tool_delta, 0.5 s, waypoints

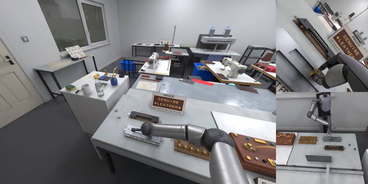R 70 635 421, 1 100 3, 32 -3 95, 4, tips 13 28 104, 13 51 106, 6 37 53, -9 35 48. Base. Camera 672, 0 57 82, 100 0 0

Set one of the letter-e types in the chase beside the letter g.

R497501482500500500505t500496500i500504500m500500500r500500500 B500500500
